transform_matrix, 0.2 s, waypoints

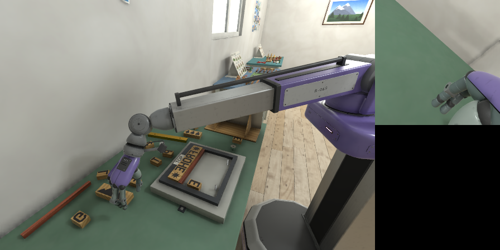R 803 364 69, 0 0 -100, 32 95 0, 54, tips 15 13 122, 24 82 123, 6 82 123, -9 32 79, -18 32 71. Base. Camera 564 718 536, 13 -87 -48, -99 -15 -1
matrix: -0.949 0.315 0.001 0.803 0.315 0.949 0.000 0.364 -0.001 0.000 -1.000 0.069; gripper: 0.054; thumb: 0.015 0.013 0.122; index: 0.024 0.082 0.123; middle: 0.006 0.082 0.123; ring: -0.009 0.032 0.079; little: -0.018 0.032 0.071
base: 0.000 0.000 0.000

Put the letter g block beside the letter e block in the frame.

matrix: -0.949 0.315 0.000 0.804 0.315 0.949 -0.001 0.364 -0.001 0.000 -1.000 0.068; ring: -0.009 0.031 0.078; little: -0.018 0.033 0.070
base: 0.044 0.019 0.001
